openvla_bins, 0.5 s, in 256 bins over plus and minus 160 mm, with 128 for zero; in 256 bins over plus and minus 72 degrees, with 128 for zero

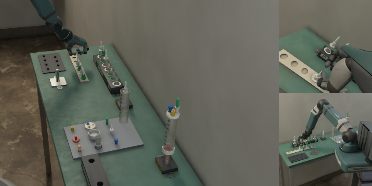R -303 -183 1888, -12 73 68, 93 -15 32, 7, tips 18 32 106, 18 62 108, 6 44 74. Base. Camera 980, 6 -83 -56

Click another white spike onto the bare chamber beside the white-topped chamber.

126 136 133 128 128 128 18 128 128 128 128 128 128 128 128 128 128 128 128
